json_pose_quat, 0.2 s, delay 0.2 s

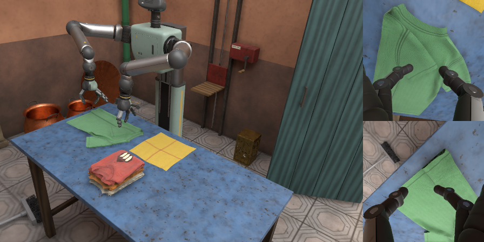R 470 -165 891, 6 -1 -100, -81 59 -5, 47, tips 0 -38 145, 23 102 129, 0 27 147, -23 102 129. L 495 177 891, 9 -5 -99, 93 36 7, 47, tips 0 38 145, 23 -102 129, 0 -27 147, -23 -103 129. Base. Camera 1437 1307 1716, -70 -53 -48, -63 77 6
{"right": {"position": [0.470, -0.165, 0.891], "rotation": [0.022, -0.453, 0.891, -0.019], "gripper": 0.047, "thumb": [0.000, -0.038, 0.145], "index": [0.023, 0.102, 0.129], "middle": [0.000, 0.027, 0.147], "ring": [-0.023, 0.102, 0.129]}, "left": {"position": [0.495, 0.177, 0.891], "rotation": [0.051, 0.567, 0.822, 0.004], "gripper": 0.047, "thumb": [0.000, 0.038, 0.145], "index": [0.023, -0.102, 0.129], "middle": [0.000, -0.027, 0.147], "ring": [-0.023, -0.103, 0.129]}, "base": [0.000, 0.000, 0.000]}

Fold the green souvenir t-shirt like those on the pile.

{"right": {"position": [0.505, -0.162, 0.891], "rotation": [0.014, -0.347, 0.938, -0.011], "gripper": 0.031, "thumb": [0.000, -0.029, 0.145], "index": [0.023, 0.102, 0.130], "middle": [0.000, 0.021, 0.146], "ring": [-0.023, 0.101, 0.130]}, "left": {"position": [0.537, 0.162, 0.892], "rotation": [0.055, 0.512, 0.857, -0.013], "gripper": 0.031, "thumb": [0.000, 0.029, 0.145], "index": [0.023, -0.102, 0.130], "middle": [0.000, -0.021, 0.145], "ring": [-0.023, -0.101, 0.130]}}
